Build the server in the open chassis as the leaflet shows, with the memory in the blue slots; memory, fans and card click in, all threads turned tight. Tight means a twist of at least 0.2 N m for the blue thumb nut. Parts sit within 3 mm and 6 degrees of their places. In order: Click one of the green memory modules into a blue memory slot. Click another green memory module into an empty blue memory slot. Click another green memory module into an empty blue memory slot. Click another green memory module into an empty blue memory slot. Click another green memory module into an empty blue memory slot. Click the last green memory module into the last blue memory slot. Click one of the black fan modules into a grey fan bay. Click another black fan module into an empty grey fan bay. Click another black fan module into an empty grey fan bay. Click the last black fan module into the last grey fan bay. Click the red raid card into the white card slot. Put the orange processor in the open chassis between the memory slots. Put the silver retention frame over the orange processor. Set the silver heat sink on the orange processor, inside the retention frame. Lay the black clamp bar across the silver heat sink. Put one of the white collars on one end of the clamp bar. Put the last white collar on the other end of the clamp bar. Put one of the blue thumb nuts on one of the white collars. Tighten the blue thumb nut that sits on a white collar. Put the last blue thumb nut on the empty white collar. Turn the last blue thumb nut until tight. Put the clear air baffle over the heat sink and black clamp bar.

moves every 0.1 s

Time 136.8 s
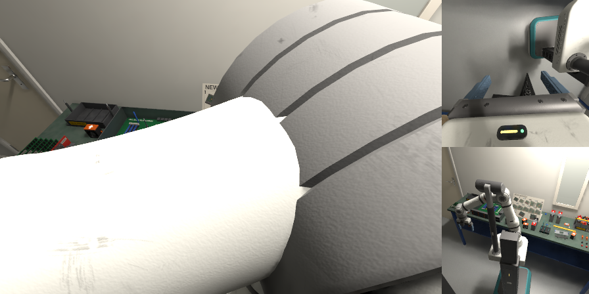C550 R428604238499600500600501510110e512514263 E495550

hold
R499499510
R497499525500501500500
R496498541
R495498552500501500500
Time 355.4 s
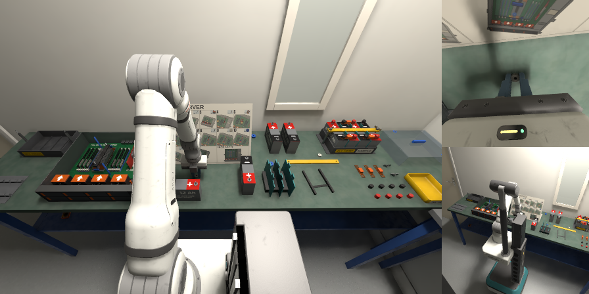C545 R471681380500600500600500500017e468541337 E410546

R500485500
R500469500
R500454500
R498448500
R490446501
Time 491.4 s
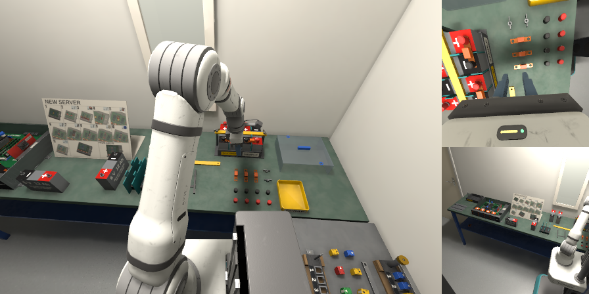C545 R524648390515599499489500401030e487532323 E410546

R558500513500499497500
R558500514
R558500514500499498500
R558500513500499498500
R558500513500499497500
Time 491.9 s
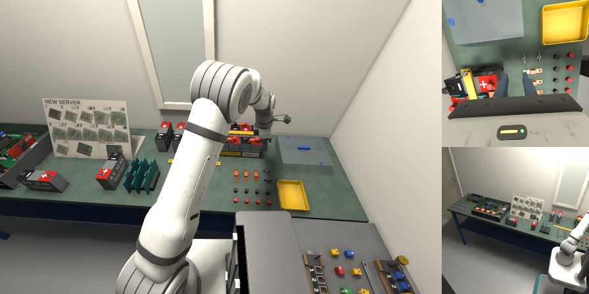C545 R553647396518598498490500400030e501543329 E410546

R557500514
R557500514500499498500
R558500514500499498500
R558500514
R557500513500499498500
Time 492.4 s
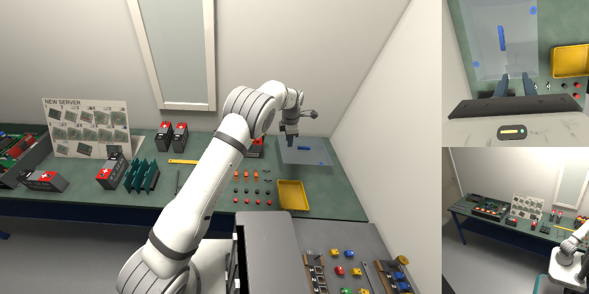C545 R583647403521598498492500400030e517559335 E410546

R555500513500499497500
R546500511
R535501509
R519500506
R508500502
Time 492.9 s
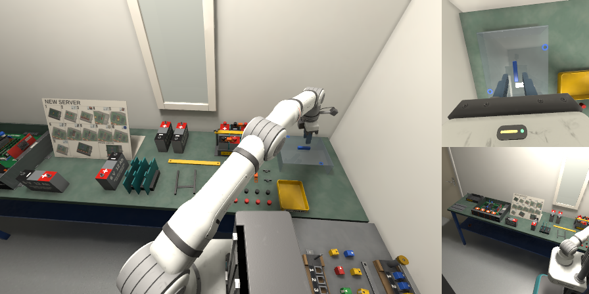C545 R603648408523597498492500400030e528583340 E410546

hold
R500499500500500499500
hold
hold
hold
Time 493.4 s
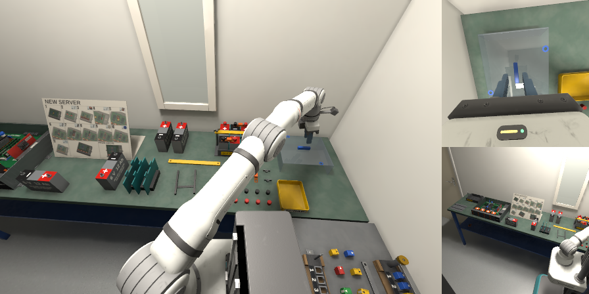C545 R604648408524597498492500400030e528583340 E410546

R499509500
R499519500
R499527500
R500527500
R500524499
